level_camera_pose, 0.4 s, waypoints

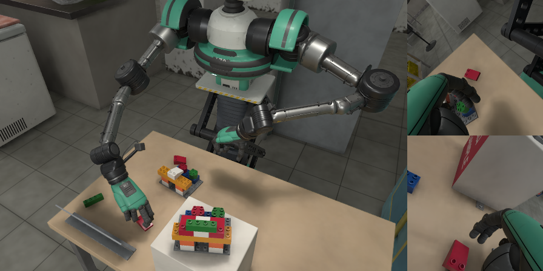R -197 760 559, -1 100 2, 70 2 -72, 54, tips 15 12 124, 24 81 126, 6 81 125, -10 40 66, -21 40 59. L 84 678 743, 1 100 0, 81 -1 -59, 55, tips 15 -12 124, 23 -81 125, 7 -82 126, -10 -40 66, -22 -39 59. Base. Camera 812, 0 63 78, 100 0 0
R451690390499600502570502428054t500500500i500500500m500500500r500500500l500500500 L521669436501600500581499441055t500500500i500500500m500500500r500500500l500500500 B500500500

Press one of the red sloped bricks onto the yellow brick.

R453693390499600502570502428054t500500501m500501501 L521670436501600500580500440055
